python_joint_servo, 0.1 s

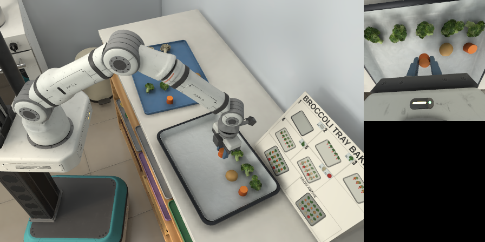R joints 6 47 79 0 53 -33, 698 -70 73, 0 1 -100, 45 -89 0, 29. Torso joints 534. Base. Camera 514 -705 1030, 3 63 -78, 100 0 4
arm.servo_j([0.112, 0.829, 1.379, 0.009, 0.930, -0.580])
arm.gripper.move(0.029)
torso.move(0.534)
base.move(0.000, 0.000, 0.000)

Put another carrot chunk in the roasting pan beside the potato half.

arm.servo_j([0.115, 0.847, 1.400, 0.009, 0.891, -0.584])
arm.gripper.move(0.025)
